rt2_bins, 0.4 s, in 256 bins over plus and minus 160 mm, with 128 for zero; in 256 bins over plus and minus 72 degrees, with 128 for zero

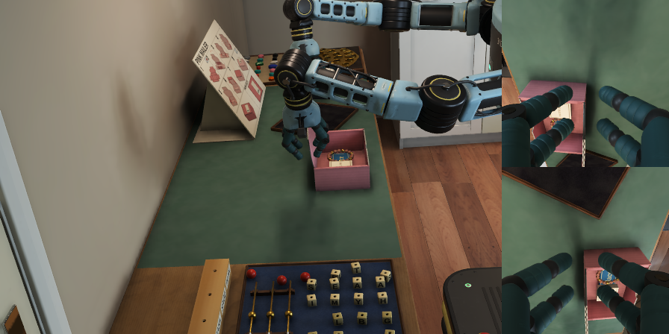R 598 -130 967, -7 26 -96, -100 0 8, 24, tips 19 -20 131, 19 20 131, -19 20 131, -19 -20 131. L 599 253 966, -7 -26 -96, 100 1 -7, 24, tips 18 20 131, 19 -20 131, -19 -20 131, -19 20 131. Base. Camera 536 1602 1640, 13 -88 -46, -99 -9 -11

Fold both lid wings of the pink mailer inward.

0 127 161 128 127 129 128 222 128 132 127 128 124 128 128 123 128 128 132 128 128 94 128 129 129 128 222 128 124 128 128 132 128 128 132 128 128 125 128 128 128 128
